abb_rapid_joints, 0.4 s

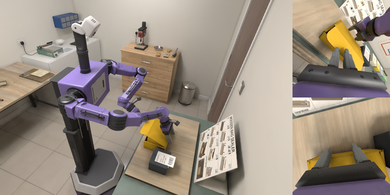R joints 90 11 69 67 53 72 54, 656 -46 89, 43 -6 -90, -15 -99 -1, 66. L joints 74 30 76 128 -26 108 104, 453 15 141, 83 -11 -54, 24 -81 54, 17. Torso joints 836. Base. Camera 597 -859 991, -14 79 -59, 97 21 6
T_ROB_R: MoveAbsJ [90.2,11.2,68.9,67.2,52.5,71.5,54.4], vmax, fine, tool0;
T_ROB_R: g_MoveTo 66.1;
T_ROB_L: MoveAbsJ [74.4,29.9,75.9,128.4,-25.7,108.2,104.4], vmax, fine, tool0;
T_ROB_L: g_MoveTo 17.5;
Set_torso [836.0];
Set_base [0.0,0.0,0.0];

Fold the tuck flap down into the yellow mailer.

T_ROB_R: MoveAbsJ [90.1,11.1,68.7,67.8,53.0,71.9,54.0], vmax, fine, tool0;
T_ROB_R: g_MoveTo 66.2;
T_ROB_L: MoveAbsJ [71.4,29.2,77.8,120.2,-20.9,99.0,105.9], vmax, fine, tool0;
T_ROB_L: g_MoveTo 16.3;
